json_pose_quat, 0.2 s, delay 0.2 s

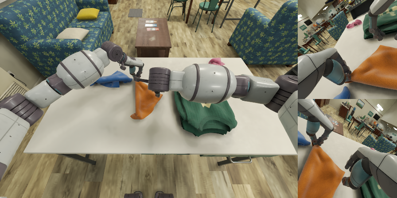R 623 -65 882, 3 0 -100, 92 -40 2, 31, tips 22 32 153, 30 83 154, 6 83 154. L 774 77 856, 0 0 -100, -59 81 0, 0, tips 20 -47 153, 29 -62 155, 6 -61 154. Base. Head 0 55. Camera 192 0 1423, 57 0 -82, 0 -100 0
{"right": {"position": [0.623, -0.065, 0.882], "rotation": [0.006, 0.837, 0.548, 0.011], "gripper": 0.031, "thumb": [0.022, 0.032, 0.153], "index": [0.030, 0.083, 0.154], "middle": [0.006, 0.083, 0.154]}, "left": {"position": [0.774, 0.077, 0.856], "rotation": [0.000, 0.310, -0.951, -0.001], "gripper": 0.000, "thumb": [0.020, -0.047, 0.153], "index": [0.029, -0.062, 0.155], "middle": [0.006, -0.061, 0.154]}, "base": [0.000, 0.000, 0.000], "head": [-0.001, 0.961]}

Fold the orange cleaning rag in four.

{"right": {"position": [0.632, -0.069, 0.875], "rotation": [0.011, 0.866, 0.499, 0.011], "thumb": [0.021, 0.032, 0.153]}, "left": {"position": [0.774, 0.078, 0.856], "rotation": [0.002, 0.296, -0.955, 0.000], "thumb": [0.023, -0.065, 0.147], "index": [0.029, -0.049, 0.150], "middle": [0.006, -0.058, 0.152]}, "head": [-0.001, 0.959]}
